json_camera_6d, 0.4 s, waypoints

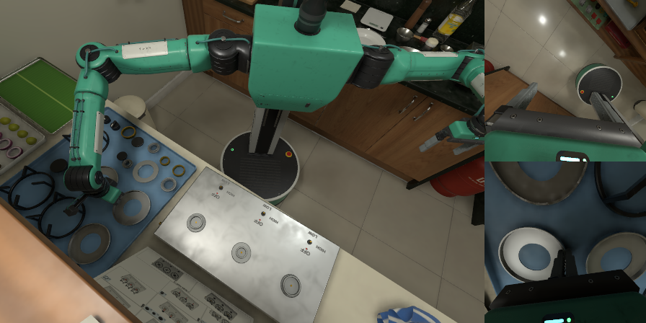R -466 143 808, -8 45 89, -93 -36 10, 3. L 670 -41 737, -7 46 89, -100 -8 -3, 110. Base. Camera 833, 7 -46 -89
{"right": {"position": [-0.466, 0.143, 0.808], "rotation": [-0.364, 0.816, -0.449, -0.928, -0.357, 0.104], "gripper": 0.003}, "left": {"position": [0.670, -0.041, 0.737], "rotation": [-0.055, 0.886, -0.461, -0.996, -0.080, -0.035], "gripper": 0.110}, "base": [0.000, 0.000, 0.000]}

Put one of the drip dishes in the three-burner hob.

{"right": {"position": [-0.436, 0.127, 0.750], "rotation": [-0.365, 0.816, -0.449, -0.928, -0.357, 0.104], "gripper": 0.000}, "left": {"position": [0.670, -0.041, 0.737], "rotation": [-0.055, 0.885, -0.462, -0.996, -0.080, -0.034], "gripper": 0.110}, "base": [0.000, 0.000, 0.000]}
